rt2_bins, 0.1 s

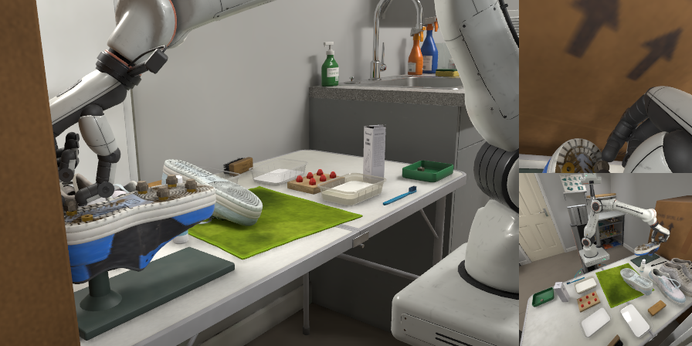R 500 530 858, 2 2 -100, 47 88 2, 2, tips 24 48 155, 26 82 156, 9 62 98, -14 58 87, -31 57 79. Base. Camera -164 844 1072, 66 -71 -24, -73 -68 -3

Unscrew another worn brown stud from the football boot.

0 128 129 128 129 128 149 255 128 128 128 128 128 128 128 128 128 128 128 128 128 128 128 128 128 128
